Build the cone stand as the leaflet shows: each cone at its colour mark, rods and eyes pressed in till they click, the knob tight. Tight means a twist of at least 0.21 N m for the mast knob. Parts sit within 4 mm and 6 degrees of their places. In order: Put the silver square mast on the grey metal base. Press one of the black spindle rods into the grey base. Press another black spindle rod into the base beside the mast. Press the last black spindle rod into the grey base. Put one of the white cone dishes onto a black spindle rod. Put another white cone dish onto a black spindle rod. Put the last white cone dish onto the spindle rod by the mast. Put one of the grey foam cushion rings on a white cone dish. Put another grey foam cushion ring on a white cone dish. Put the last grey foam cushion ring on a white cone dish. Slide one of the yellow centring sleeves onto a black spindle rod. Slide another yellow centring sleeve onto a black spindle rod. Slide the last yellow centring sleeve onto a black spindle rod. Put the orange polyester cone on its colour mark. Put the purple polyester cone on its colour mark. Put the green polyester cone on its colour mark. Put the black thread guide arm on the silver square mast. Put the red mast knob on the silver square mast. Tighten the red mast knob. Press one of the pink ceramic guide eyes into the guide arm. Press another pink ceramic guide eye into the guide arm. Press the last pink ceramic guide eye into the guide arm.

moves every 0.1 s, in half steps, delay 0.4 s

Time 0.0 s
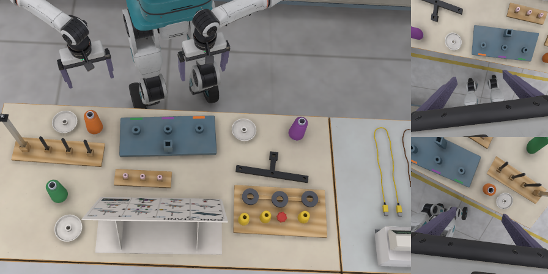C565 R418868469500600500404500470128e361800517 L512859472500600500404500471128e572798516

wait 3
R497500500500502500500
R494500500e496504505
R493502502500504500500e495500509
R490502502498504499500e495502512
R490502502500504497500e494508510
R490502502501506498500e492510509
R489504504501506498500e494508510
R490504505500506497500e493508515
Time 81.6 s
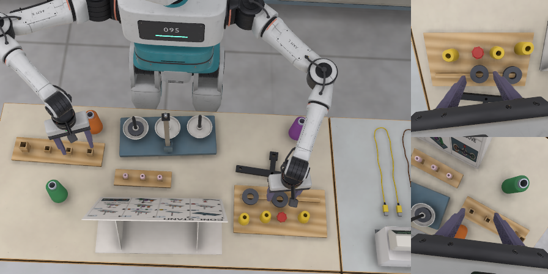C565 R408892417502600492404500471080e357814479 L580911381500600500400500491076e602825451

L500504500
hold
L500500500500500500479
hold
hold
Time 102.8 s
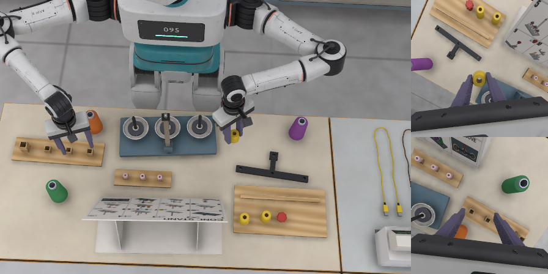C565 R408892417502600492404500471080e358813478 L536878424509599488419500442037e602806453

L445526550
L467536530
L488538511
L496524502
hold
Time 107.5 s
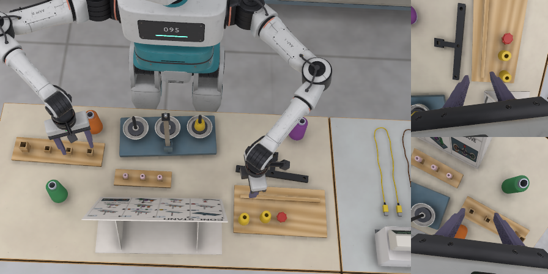C565 R408892417502600492404500471080e358813478 L556900383502600501521501402058e592818443

L516506472497488500500
L503502490
hold
hold
L500524500
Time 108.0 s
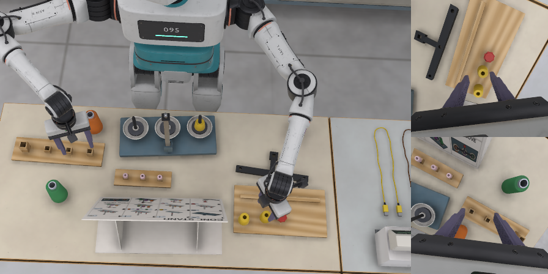C565 R408892417502600492404500471080e358813478 L567903366500600501547501412058e583823437

L498548499
L498556499
L500550500
L500540500
L500530500
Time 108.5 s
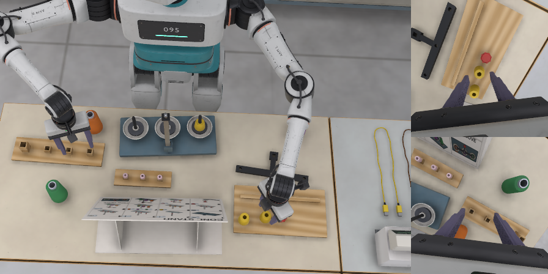C565 R408892417502600492404500471080e358813478 L567905365500600500547500412058e582824437

L500516500
L500506500
hold
L500500500500500500475
hold
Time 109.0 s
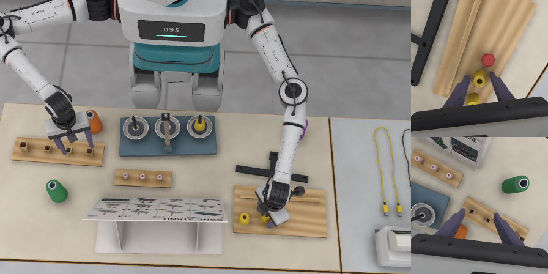C565 R408892417502600492404500471080e358813478 L567918365500600500547500412058e579831436

hold
hold
hold
hold
hold
hold
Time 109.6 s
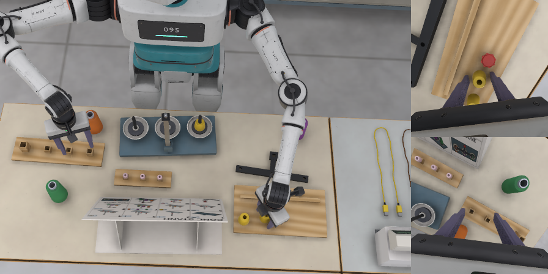C565 R408892417502600492404500471080e358813478 L567919365500600500547500412041e579831436

L496486505500504500493
L488470514500508500504
L470460535500516500500e538460514
L452458554500526500500
L442458566502530501500
L438458573502532501500
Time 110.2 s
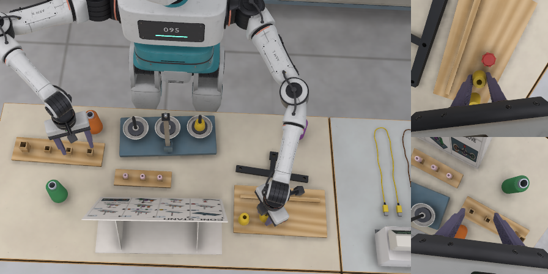C565 R408892417502600492404500471080e358813478 L566917366500600500545500411037e580830437

L435458573502534501500
L435460573503534500500
L432462574503532500500
L432462574503532500500
L432460574502532501500
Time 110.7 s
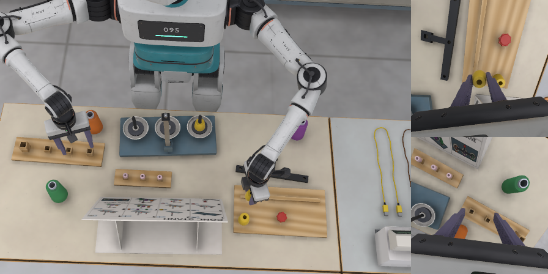C565 R408892417503600492404500471080e358813478 L550904384500600499517499401037e593818444

L434462575502534501500
L432462574502534501500e487476494
L432462574503532500500e476472488
L432464574503532500500e469474484
L431464572502532501500
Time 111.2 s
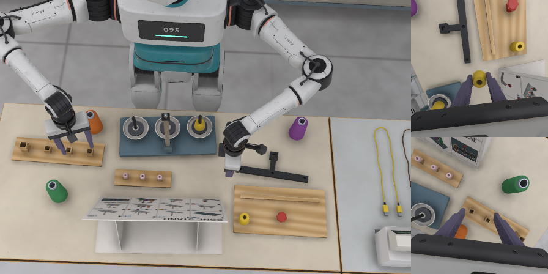C565 R408892417502600492404500471080e358813478 L532893405500600499485499401037e594812445

L431464572502532501500
L431466572503534500500
L429468571503534500500
L426468569502532501500
L421476562502532501500
